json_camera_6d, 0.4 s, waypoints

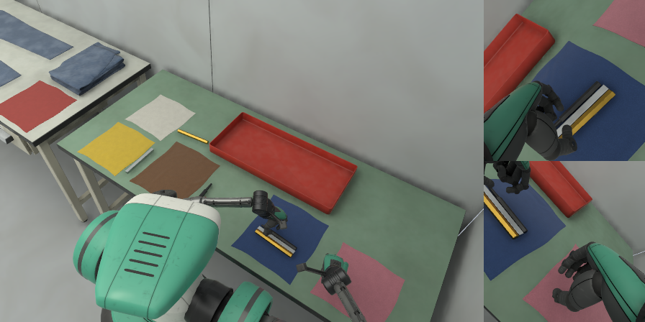R 281 384 1236, -2 65 76, 34 -71 62, 27, tips 15 26 125, 21 67 126, 4 68 125, -13 68 121, -28 70 109. L 118 266 1375, -16 78 60, -76 29 -58, 15, tips 17 -26 106, 17 -68 108, 6 -43 74, -10 -40 66, -21 -39 59. Base. Camera 1274, 3 -65 -76
{"right": {"position": [0.281, 0.384, 1.236], "rotation": [-0.942, -0.266, 0.205, 0.335, -0.709, 0.620], "gripper": 0.027, "thumb": [0.015, 0.026, 0.125], "index": [0.021, 0.067, 0.126], "middle": [0.004, 0.068, 0.125], "ring": [-0.013, 0.068, 0.121], "little": [-0.028, 0.070, 0.109]}, "left": {"position": [0.118, 0.266, 1.375], "rotation": [0.632, 0.548, -0.548, -0.759, 0.295, -0.581], "gripper": 0.015, "thumb": [0.017, -0.026, 0.106], "index": [0.017, -0.068, 0.108], "middle": [0.006, -0.043, 0.074], "ring": [-0.010, -0.040, 0.066], "little": [-0.021, -0.039, 0.059]}, "base": [0.000, 0.000, 0.000]}

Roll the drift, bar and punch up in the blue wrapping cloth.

{"right": {"position": [0.281, 0.384, 1.236], "rotation": [-0.942, -0.266, 0.205, 0.335, -0.709, 0.620], "gripper": 0.026, "thumb": [0.015, 0.026, 0.124], "index": [0.021, 0.067, 0.126], "middle": [0.004, 0.068, 0.125], "ring": [-0.013, 0.067, 0.121], "little": [-0.028, 0.070, 0.109]}, "left": {"position": [0.104, 0.266, 1.374], "rotation": [0.587, 0.581, -0.564, -0.793, 0.273, -0.545], "gripper": 0.015, "thumb": [0.017, -0.026, 0.107], "index": [0.017, -0.068, 0.108], "middle": [0.006, -0.044, 0.073], "ring": [-0.010, -0.041, 0.065], "little": [-0.021, -0.039, 0.059]}, "base": [0.000, 0.000, 0.000]}
